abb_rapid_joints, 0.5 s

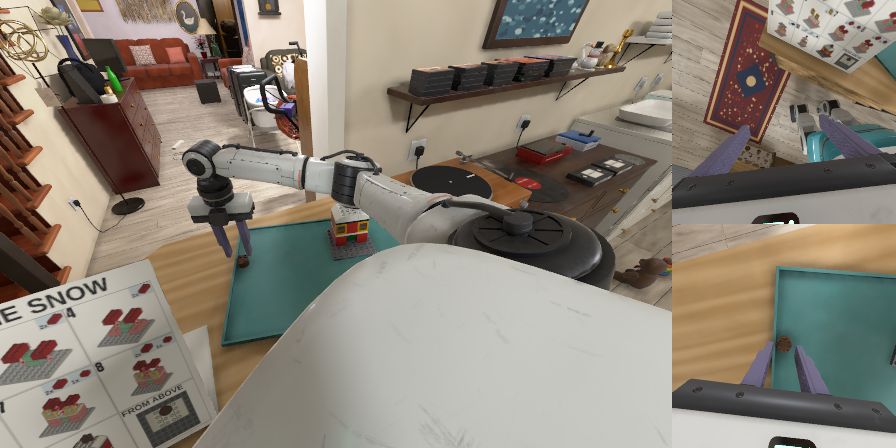R joints 69 42 -64 70 72 -95 77, 560 -337 60, 0 0 -100, -81 -59 0, 40. L joints -2 128 44 120 -37 99 -129, 269 259 382, 0 0 -100, 0 -100 0, 128. Torso joints 375. Base. Head -60 40. Camera 112 -74 533, 38 -66 -65, -87 -50 0
T_ROB_R: MoveAbsJ [68.6,42.4,-63.8,69.7,71.6,-95.1,76.9], vmax, fine, tool0;
T_ROB_R: g_MoveTo 40.3;
T_ROB_L: MoveAbsJ [-2.3,127.8,44.3,119.6,-36.9,98.8,-129.5], vmax, fine, tool0;
T_ROB_L: g_MoveTo 128.0;
Set_torso [374.7];
Set_base [0.0,0.0,0.0];
Set_head [-60.2,40.2];

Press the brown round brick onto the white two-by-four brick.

T_ROB_R: MoveAbsJ [68.1,42.3,-63.9,69.5,71.3,-94.4,76.8], vmax, fine, tool0;
Set_base [-0.2,0.0,0.0];
Set_head [-60.1,40.2];
